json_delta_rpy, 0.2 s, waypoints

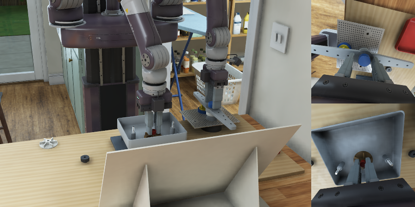R 496 4 971, -1 0 -100, -2 100 0, 16. L 389 247 988, 1 0 -100, 100 2 1, 48. Base. Camera 1502 -314 1519, -87 28 -40, 30 95 2

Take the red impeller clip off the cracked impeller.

{"right": {"position": {"x": 1.3, "y": 0.0, "z": 10.9}, "rotation": {"roll": 0.0, "pitch": -0.1, "yaw": 0.0}, "grip": 0.00}, "left": {"position": {"x": 0.4, "y": 0.3, "z": 20.0}}, "base": {"forward": 0.1, "left": -0.1, "turn_left": 0.0}}
